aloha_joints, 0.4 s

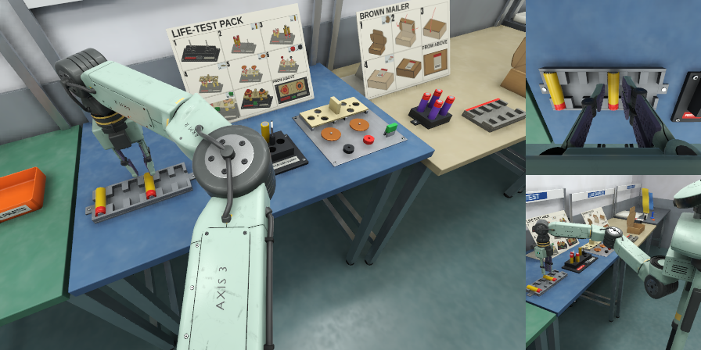R joints 34 107 -92 67 -74 95 35, 848 8 62, 0 0 -100, -2 -100 0, 28. Torso joints 601. Base. Camera 302 -112 517, 63 -23 -74, -40 -91 -5
[0.589, 1.865, -1.606, 1.173, -1.286, 1.655, 0.606, 0.24, 0.601, 0.000, 0.000, 0.000]

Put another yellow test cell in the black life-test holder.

[0.591, 1.847, -1.618, 1.182, -1.298, 1.635, 0.609, 0.24, 0.601, 0.000, 0.000, 0.000]
